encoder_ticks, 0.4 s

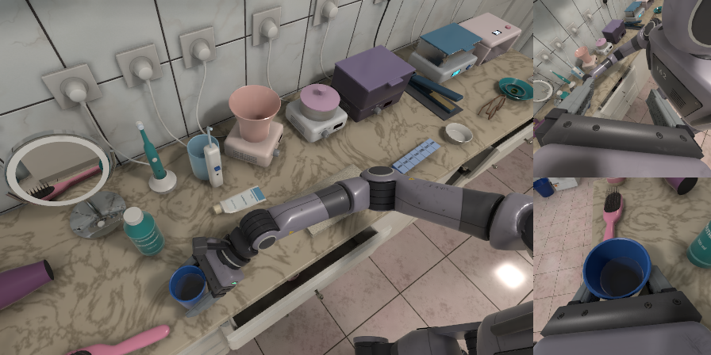R joints 47 40 -46 81 -117 42 -8, 643 -230 42, 70 43 -58, 52 -85 0, 68. L joints 98 38 -43 106 133 -79 138, 295 57 446, -15 -84 -52, -80 41 -43, 94. Torso joints 330. Camera 507 -63 701, -3 -57 -82, -100 0 4
2588,2504,1527,2971,718,2530,1962,68,3167,2476,1562,3259,3557,1151,3621,94,330

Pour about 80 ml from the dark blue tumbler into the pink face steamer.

2628,2518,1538,3004,723,2586,1992,63,3167,2476,1562,3259,3557,1151,3621,94,330
